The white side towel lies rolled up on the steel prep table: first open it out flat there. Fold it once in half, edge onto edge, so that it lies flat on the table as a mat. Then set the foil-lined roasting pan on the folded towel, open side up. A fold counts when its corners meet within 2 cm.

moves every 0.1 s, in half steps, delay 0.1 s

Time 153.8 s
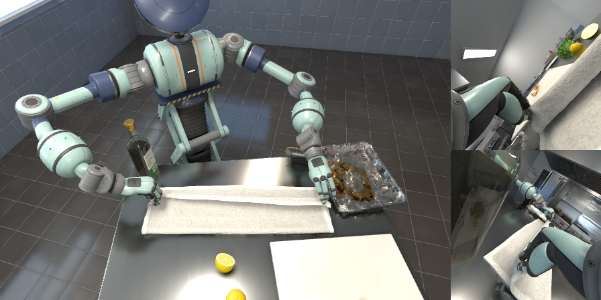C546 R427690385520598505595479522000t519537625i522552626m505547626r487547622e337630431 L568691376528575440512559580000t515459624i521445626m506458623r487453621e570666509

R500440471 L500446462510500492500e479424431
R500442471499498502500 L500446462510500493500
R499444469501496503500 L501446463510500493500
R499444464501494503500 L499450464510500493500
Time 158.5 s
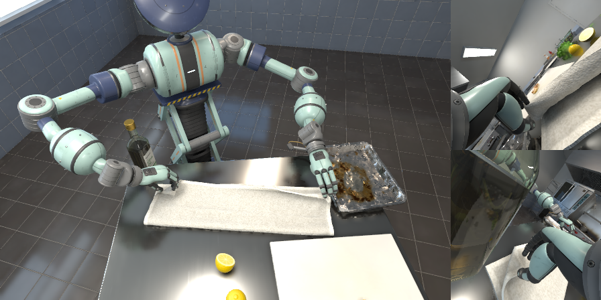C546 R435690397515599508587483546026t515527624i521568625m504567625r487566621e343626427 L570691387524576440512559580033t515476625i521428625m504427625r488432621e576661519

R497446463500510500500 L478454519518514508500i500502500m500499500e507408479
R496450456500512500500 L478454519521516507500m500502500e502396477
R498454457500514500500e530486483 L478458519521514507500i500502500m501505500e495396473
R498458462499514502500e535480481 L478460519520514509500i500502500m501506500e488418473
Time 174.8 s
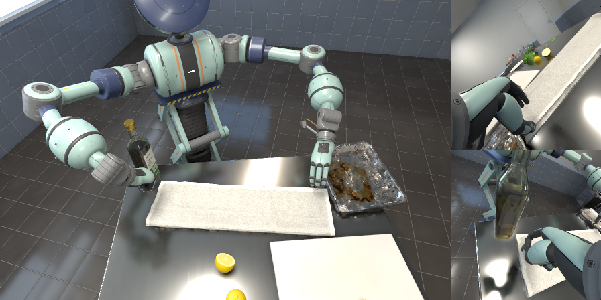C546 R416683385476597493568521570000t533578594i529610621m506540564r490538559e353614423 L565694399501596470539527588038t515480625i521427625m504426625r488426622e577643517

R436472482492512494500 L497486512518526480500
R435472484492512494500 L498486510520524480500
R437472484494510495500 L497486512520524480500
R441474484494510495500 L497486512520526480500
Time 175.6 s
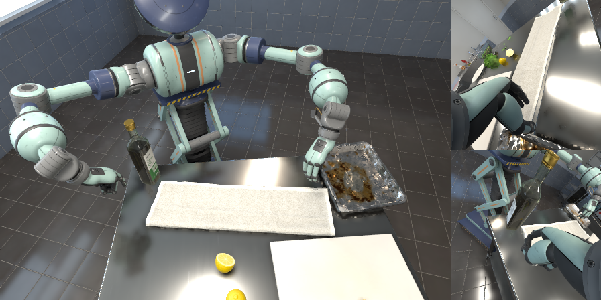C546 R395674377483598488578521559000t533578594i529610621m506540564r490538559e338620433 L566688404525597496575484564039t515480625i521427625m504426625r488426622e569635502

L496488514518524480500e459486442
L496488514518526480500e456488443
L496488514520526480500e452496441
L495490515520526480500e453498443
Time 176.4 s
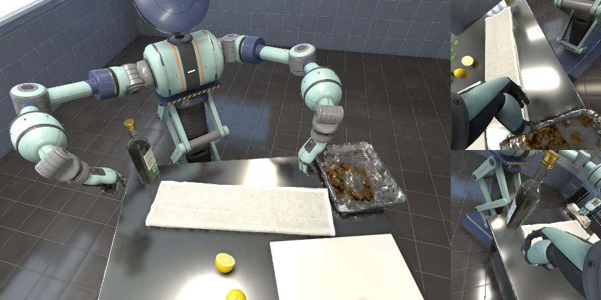C546 R395674377483598488578521559000t533578594i529610621m506540564r490538559e338620433 L566684409553585508582447522039t515480625i521427625m504426625r488426622e558627489

L495494511509514489500
L497496507503504497500
hold
hold
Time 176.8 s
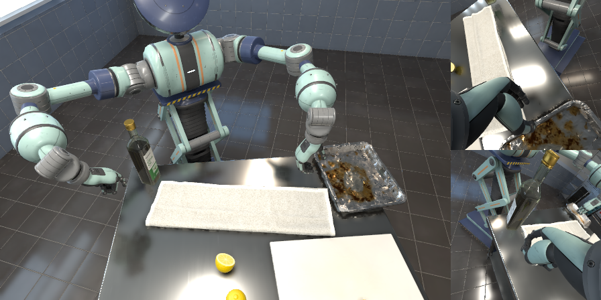C546 R395674377483598488578521559000t533578594i529610621m506540564r490538559e338620433 L566683410559581508580441511039t515480625i521427625m504426625r488426622e557626488

hold
hold
R496498505
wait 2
L515524507
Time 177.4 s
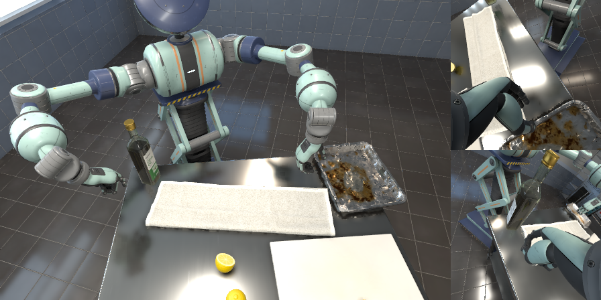C546 R395674377483598488578521559000t533578594i529610621m506540564r490538559e338620433 L566683410559581508580441511039t515480625i521427625m504426625r488426622e557626488

L529550509500502500500
R498498505 L534558511
L531550510498502499500
L526540510498502499500
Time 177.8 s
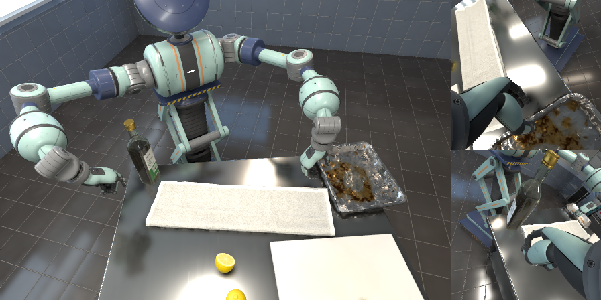C546 R395674377483598488578521559000t533578594i529610621m506540564r490538559e338620433 L574694411559581508580441510039t515480625i521427625m504426625r488426622e558633489

L520530509e476530471
L516526509
L512518508
L506512507
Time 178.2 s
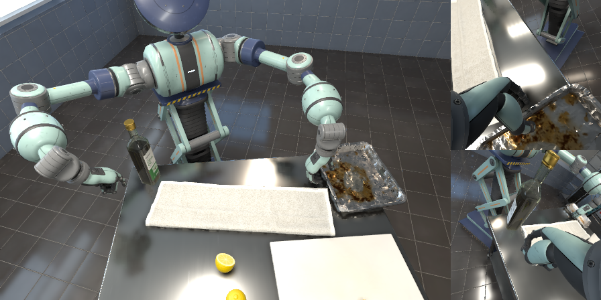C546 R395674377483598488578521559000t533578594i529610621m506540564r490538559e338620433 L578701411559581507580441510039t515480625i521427625m504426625r488426622e559636488

hold
L497498507
hold
Lt500496500i500502500m500502500r500502500
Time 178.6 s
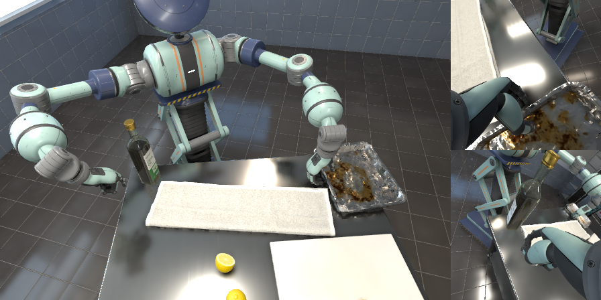C546 R395674377483598488578521559000t533578594i529610621m506540564r490538559e338620433 L578701411559581507580441510039t515480625i521427625m504426625r488426622e559636488

L497498507t500493500i500505500m500505500r500505500
L496500509i500505500r500505500
L496502509t500494500i500505500m500505500r500505500
L497504507t500495500i500505500m500505500r500505500
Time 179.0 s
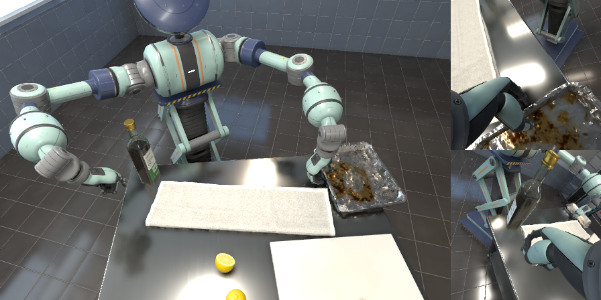C546 R395674377483598488578521559000t533578594i529610621m506540564r490538559e338620433 L578702412559581507580441510028t515474625i521431625m504431625r488430622e559636489

L497504507t500495500i500505500m500505500r500505500
L498504505t500496500i500505500m500505500r500505500
L498504505t500495500i500505500m500505500r500505500
L495502506t500495500i500506500m500505500r500505500
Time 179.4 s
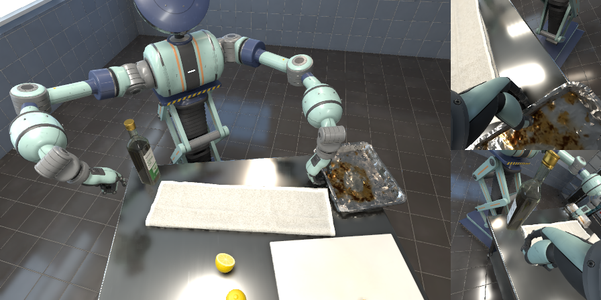C546 R395674377483598488578521559000t533578594i529610621m506540564r490538559e338620433 L578703412559581507580441510016t515468625i521437626m504437625r488436622e559637489

Lt500495500i500506500m500505500r500506500
L497498507t500499500i500506500m500505500r500506500
Li500506500m500505500r500506500
Lt500500499i500506500m500505500r500506500
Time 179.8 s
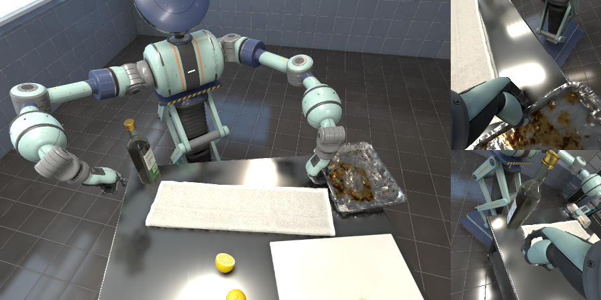C546 R395674377483598488578521559000t533578594i529610621m506540564r490538559e338620433 L578703412559581507580441510007t515466625i521445626m504444625r488444622e559637489

Lm500505500
Lt501494498i499504498m500501499r500502499
Lt501486497i499506497m500501499r500502499
Lt502480494i499509496m500502498r500503499
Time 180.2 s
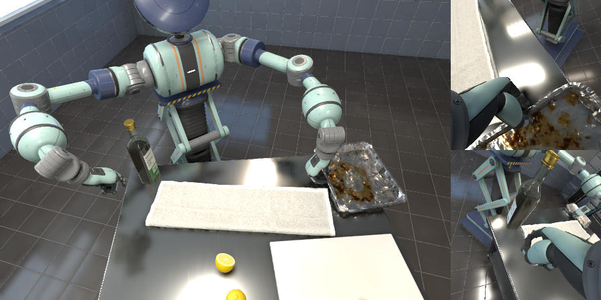C546 R395674377483598488578521559000t533578594i529610621m506540564r490538559e338620433 L578704412559581507580441510003t515465624i521447626m504447625r487447622e559637489

Lt502481493i499510496
Lt502482494i499511496m500503499r501504498
Lt502483494m500503498r501505498
Li499512495
Lr500504498
L498498505499500502500
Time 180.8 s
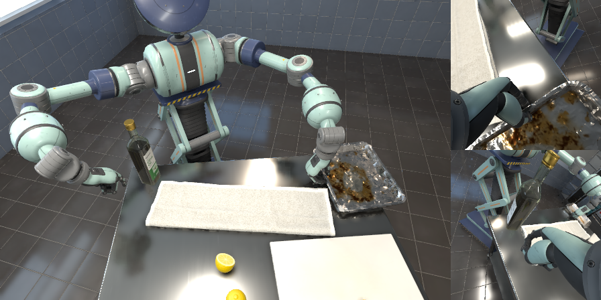C546 R395674377483598488578521559000t533578594i529610621m506540564r490538559e338620433 L578703412559581507580441510000t515463624i520447625m504448624r487447622e559637488

hold
L497498507
hold
L497494507499500497500
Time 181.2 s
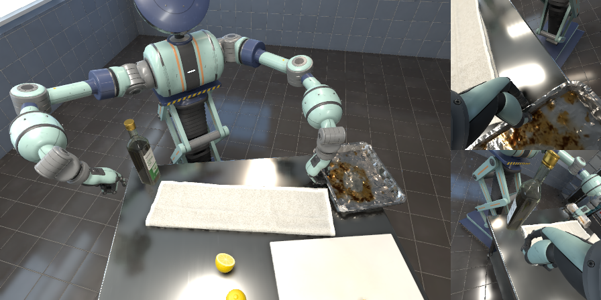C546 R395674377483598488578521559000t533578594i529610621m506540564r490538559e338620433 L578704412558581507580441510000t514463624i520447625m504448624r487447622e559638488

L497486507501500487500
L495474506502498477500
L494460504502500477500
L494448504501500483500t502483494i500510496r501503499
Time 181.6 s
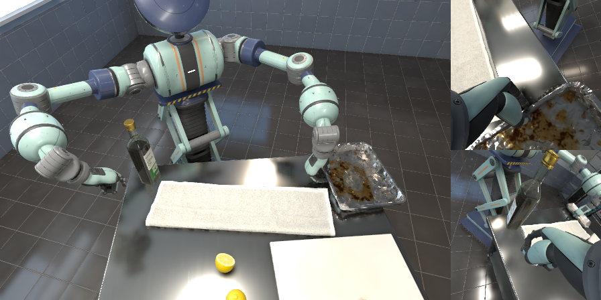C546 R395674377483598488578521559000t533578594i529610621m506540564r490538559e338620433 L578699412568573508572431509002t514464624i520448625m504446624r487448622e558634488

L496440505501500487500e470478475
L496438505501500487500
L495458506
L495484506
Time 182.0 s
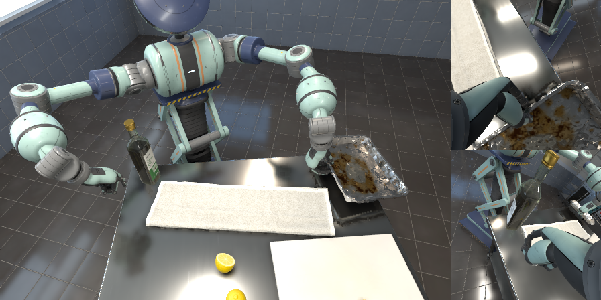C546 R395674377483598488578521559000t533578594i529610621m506540564r490538559e338620433 L578687412573568509567426508003t515464625i521447625m504447624r487448622e557627488

hold
hold
L498498505500500496500
L493496506498502495500t500481493
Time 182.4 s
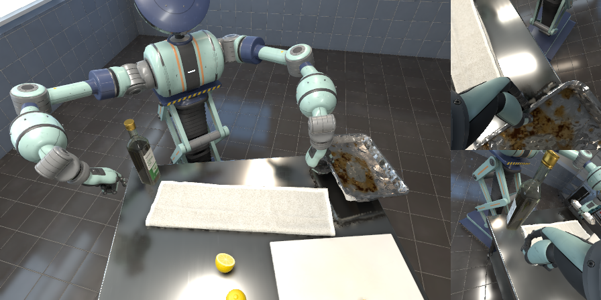C546 R395674377483598488578521559000t533578594i529610621m506540564r490538559e338620433 L578688412573567509567426508003t515465625i521447625m504446624r487449622e557627488

L472492509498514495500
L452488513500528496500
L442488515500534496500
L442488515500534496500
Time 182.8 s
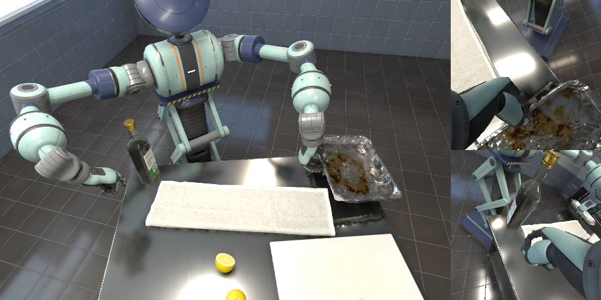C546 R395674377483598488578521559000t533578594i529610621m506540564r490538559e338620433 L572687412575566498566425499003t515465625i521447625m504446624r487448622e559625491

L441488515499534497500
L443488514499534497500
L445488514500534496500e494494495
L443488514500536496500e492492494
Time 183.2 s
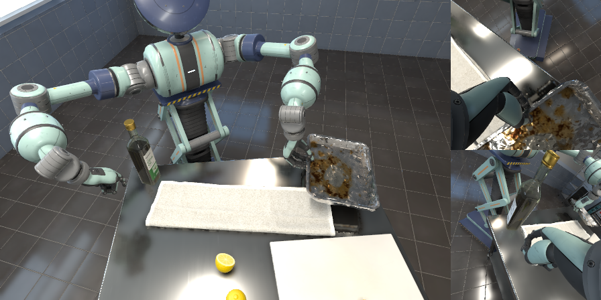C546 R395674377483598488578521559000t533578594i529610621m506540564r490538559e338620433 L559685414573565478563424482003t514465625i521447625m504446624r487448622e561622495

L443488514500534496500e493498492
L445490514499534497500e494502493
L445488514499534497500e494500493
L446488513500534496500e492502490
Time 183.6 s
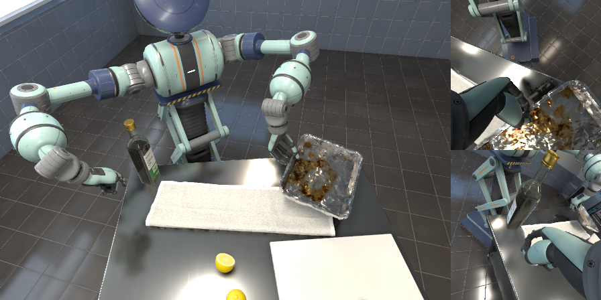C546 R395674377483598488578521559000t533578594i529610621m506540564r490538559e338620433 L545683416564564457553423464003t514465625i521447625m504446624r487448622e562618497

L448490509499534497500e492502490
L448494507499534497500e492506488
L453498501499534497500e491510485
L459502494498534499500e490512482
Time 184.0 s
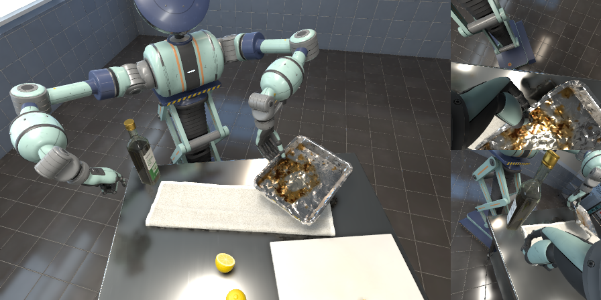C546 R395674377483598488578521559000t533578594i529610621m506540564r490538559e338620433 L534682416551563442541423451003t514465625i521447625m504446624r487448622e561617496

L461504493498534499500e492516483
L462504492498534499500e489516480
L460506491498534499500e489518480
L460504491498534499500e489518480
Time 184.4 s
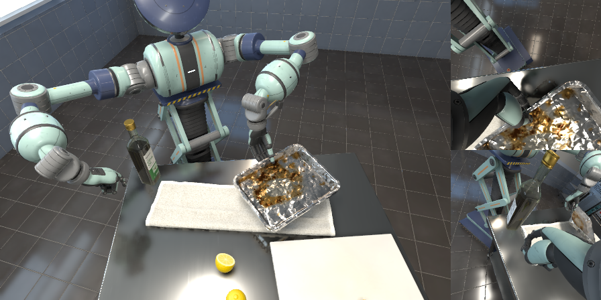C546 R395674377483598488578521559000t533578594i529610621m506540564r490538559e338620433 L525684413534564431527423442004t514465625i521447625m504446624r487448622e560618494

L462504492496536498500e489518480
L462504492496536498500e489522480
L463504490497534501500t500480493i500509496r500501499e488520479
L461506489497534501500
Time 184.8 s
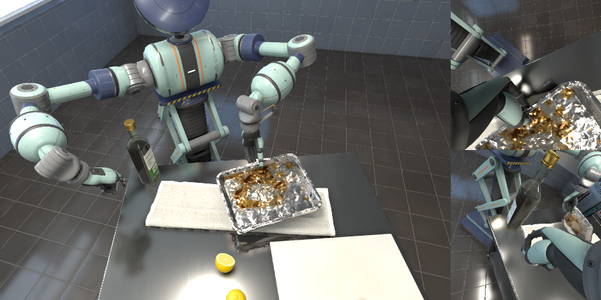C546 R395674377483598488578521559000t533578594i529610621m506540564r490538559e338620433 L516685410514564424510423437004t514465625i521447625m504446624r487448622e558620492

L463504490498534499500
L465506491498534499500
L470514493500528500500
L478522495500520500500
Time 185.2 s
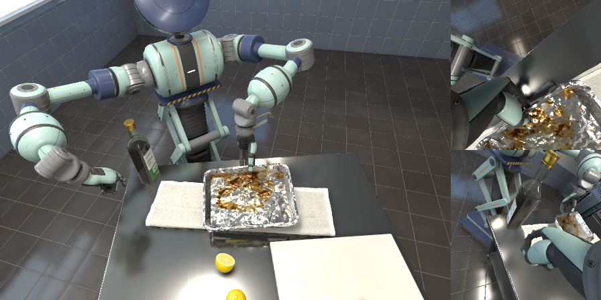C546 R395674377483598488578521559000t533578594i529610621m506540564r490538559e338620433 L509687407497564424495424436004t514465625i522447625m504446624r487447622e557622490

L487534499502510501500
L495540502506502501500
L498538504509500500500
L499532502512498499500e479526475
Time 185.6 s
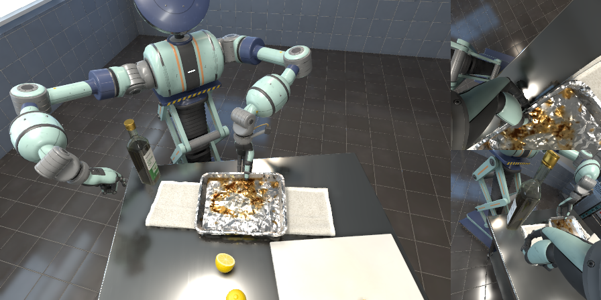C546 R395674377483598488578521559000t533578594i529610621m506540564r490538559e338620433 L507697406492569428491428432002t514463624i522447625m504446624r487447622e554628485

L499526502514498498500e473520472
L497518501514500498500
hold
L498504504
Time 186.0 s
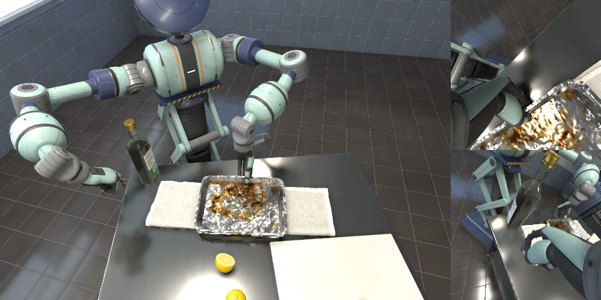C546 R395674377483598488578521559000t533578594i529610621m506540564r490538559e338620433 L507701406494576435490435425000t514462624i522447625m504448624r487448621e551629482

hold
hold
L498498504497500501500
hold
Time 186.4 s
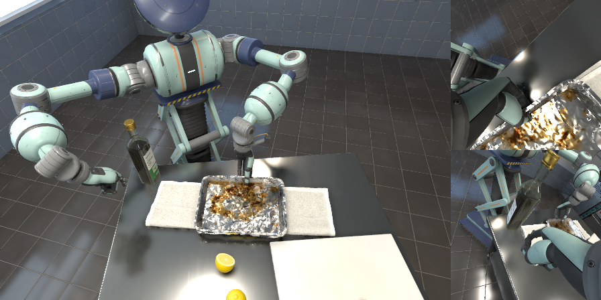C546 R395674377483598488578521559000t533578594i529610621m506540564r490538559e338620433 L507701406494575435490434425000t514462624i522448625m504448624r487448621e551629482

hold
hold
hold
L498498504497500501500
hold
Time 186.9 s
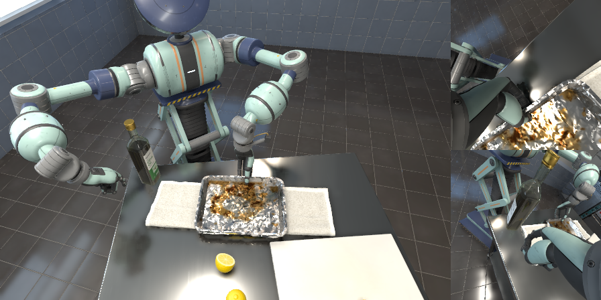C546 R395674377483598488578521559000t533578594i529610621m506540564r490538559e338620433 L507701406493575434491433426000t514462624i522448625m504448624r487448621e551629483

hold
hold
L499500502503500499500t500488496i499507498
Lt500496499i500502500m500501500r500501500
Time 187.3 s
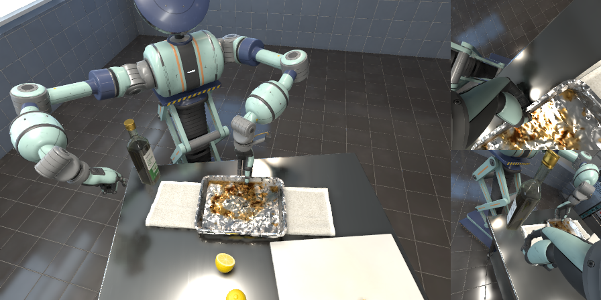C546 R395674377483598488578521559000t533578594i529610621m506540564r490538559e338620433 L507701406493575434491433426000t514462624i522447625m504448624r487448621e552629483

L498498504t500501500i500499500m500499500r500499500
hold
Lm500498500r500498500
Lt500500499i500499500
Lt500502500i500496500m500497500r500497500
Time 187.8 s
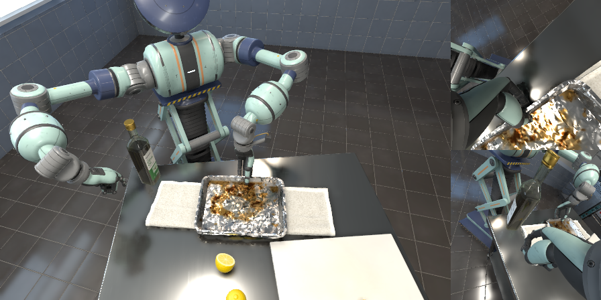C546 R395674377483598488578521559000t533578594i529610621m506540564r490538559e338620433 L507701406493575434491434426004t514465625i522446625m504446624r487446622e552629483

Lt500506500i500491500m500493501r500492500
Lt501511500i500488500m500489501r501491499
Lt501511500i500487500m500487501r500487500
Lt501510500i500489500m500488501r500487500
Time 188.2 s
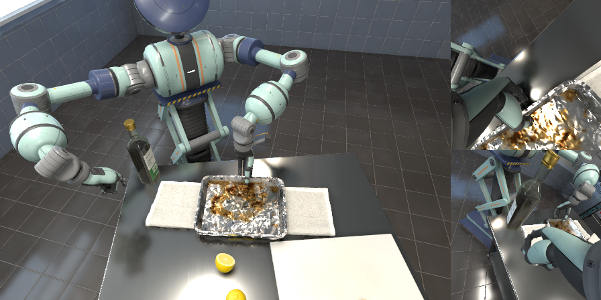C546 R395674377483598488578521559000t533578594i529610621m506540564r490538559e338620433 L507701406493575434491434426024t515474624i522434625m504435625r488436621e552629483

Lt500505500
Lm500496500
hold
Li499499500
L499500502503500499500
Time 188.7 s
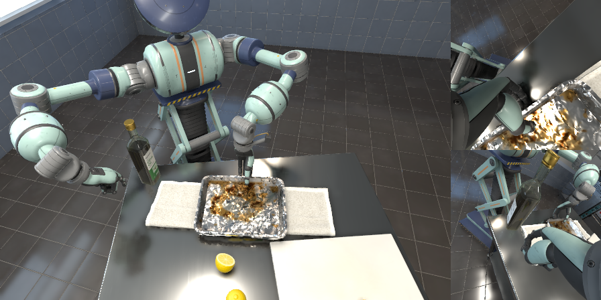C546 R395674377483598488578521559000t533578594i529610621m506540564r490538559e338620433 L507701406493575434491434426037t515479624i522427625m504428625r487427621e552629483

L497502501505500498500
hold
L498496504
L500494504m500499500
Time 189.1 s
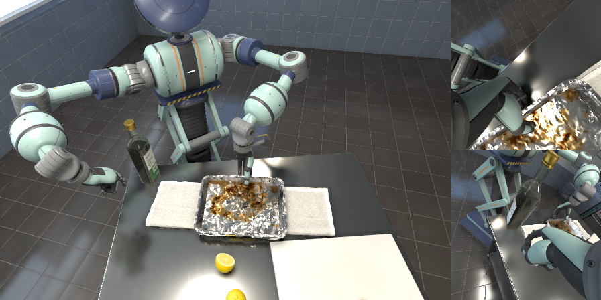C546 R395674377483598488578521559000t533578594i529610621m506540564r490538559e338620433 L506701406494577436490436424037t515479624i521427625m504428625r487427621e550629482

L501494503
L499494502
L499494502
hold
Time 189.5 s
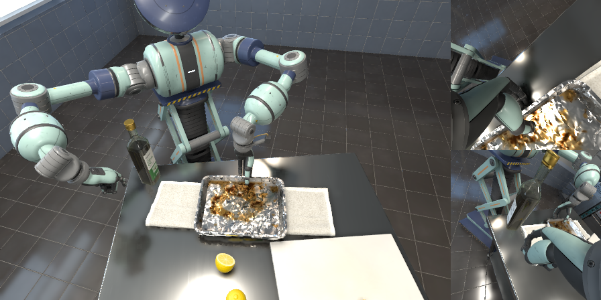C546 R395674377483598488578521559000t533578594i529610621m506540564r490538559e338620433 L507700406494576436490436424038t515479624i521427625m504427625r487427621e551629482

hold
L498498504
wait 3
L500480520
L501462536497500501500
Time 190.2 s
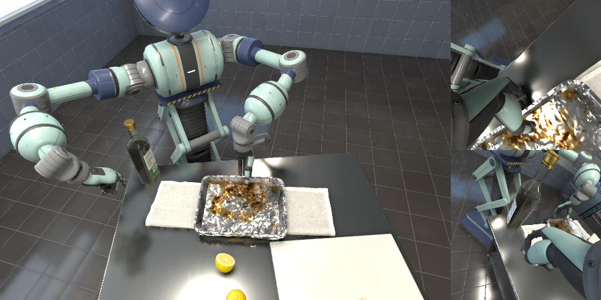C546 R395674377483598488578521559000t533578594i529610621m506540564r490538559e338620433 L507700407494577436490436424038t515479624i521427625m504427625r487427621e551628483

L501452540
L502448538498500499500
L501438531e508472517
L499430526e502468514
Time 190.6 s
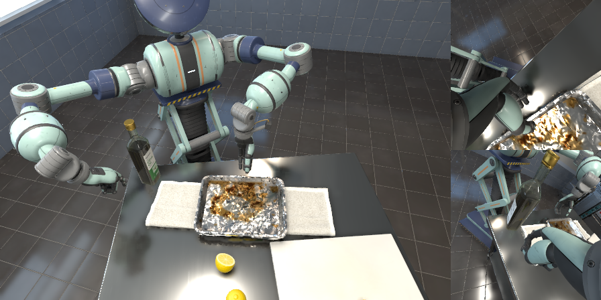C546 R395674377483598488578521559000t533578594i529610621m506540564r490538559e338620433 L507691414494575434490434425038t515479624i521427625m504427625r487427621e555624488

L500424524e501472512
L499420522e499474511
L502420521e496472509
L502426521e498476510
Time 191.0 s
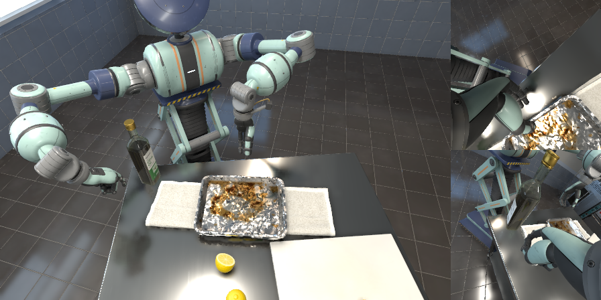C546 R395674377483598488578521559000t533578594i529610621m506540564r490538559e338620433 L508672419494575434490434425038t515479624i521427625m504427625r487427621e557612494

L499452513
hold
hold
L499500502
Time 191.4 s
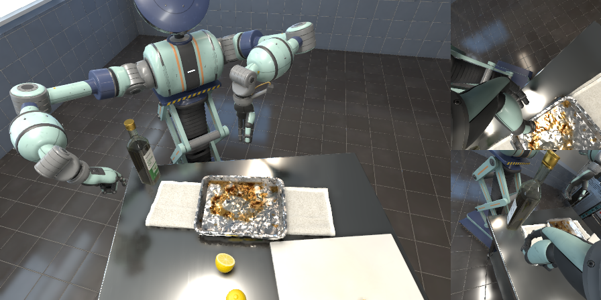C546 R395674377483598488578521559000t533578594i529610621m506540564r490538559e338620433 L508664421494575435490434425038t515479624i521427625m504427625r487427621e557610496

hold
hold
hold
L498500504
L498500504
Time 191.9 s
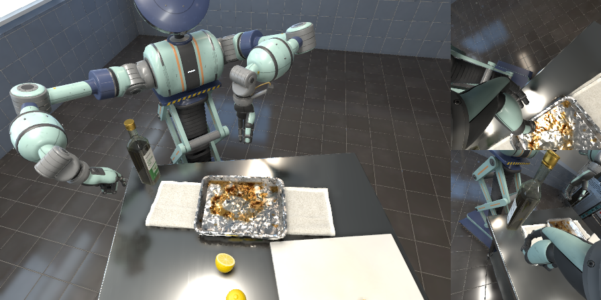C546 R395674377483598488578521559000t533578594i529610621m506540564r490538559e338620433 L508664421494575435490434425038t515479624i521427625m504427625r487427621e557610496

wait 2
Rt499498502
Rt498485515i498499501m500498511r500498505
Rt494456530i495498502m499510540r500498528
Rt489429529i493496503m499541557r499520555
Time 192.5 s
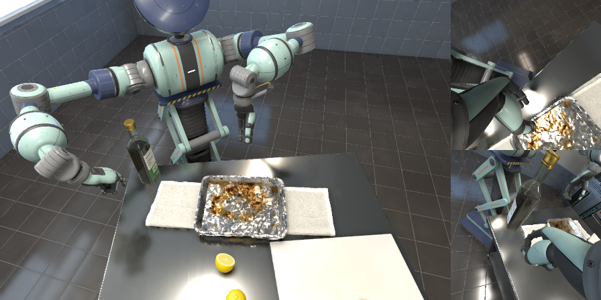C546 R395674377483598488578521559000t532571603i528609622m506538570r490536562e338620433 L508664421494575435490434425038t515479624i521427625m504427625r487427621e557610496

Rt487432516m498565547r498556557
Rt487449500m499556522r498569534
Rt492473495m500529504
Rm500511499
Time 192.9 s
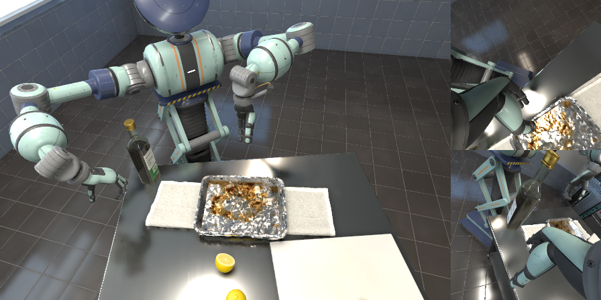C546 R395674377483598488578521559092t518496625i521606624m504600626r488593624e338620433 L508664421494575435490434425038t515479624i521427625m504427625r487427621e557610496

Rr500508498
hold
hold
Rr500501500
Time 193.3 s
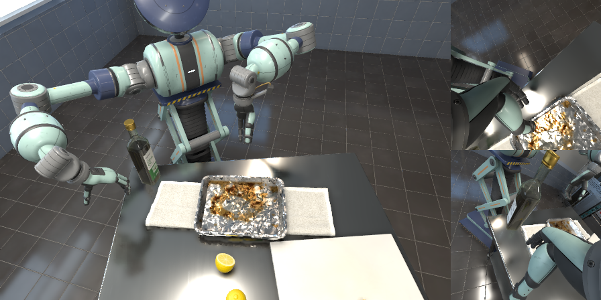C546 R395674377483598488578521559096t515488623i521606624m504606625r488606621e338620433 L508664421494575435490434425038t515479624i521427625m504427625r487427621e557610496

hold
hold
hold
hold
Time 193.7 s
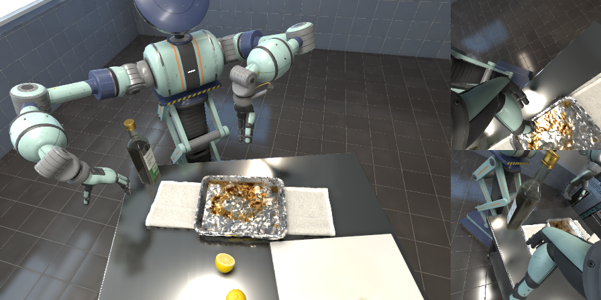C546 R395674377483598488578521559096t515488623i521606624m504606625r488607621e338620433 L508664421494575435490434425038t515479624i521427625m504427625r487427621e557610496

hold
hold
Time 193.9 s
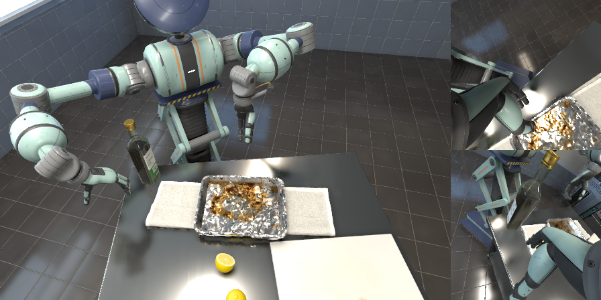C546 R395674377483598488578521559096t515488623i521606624m504606625r488607621e338620433 L508664421494575435490434425038t515479624i521427625m504427625r487427621e557610496

hold
hold
hold
hold
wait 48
done
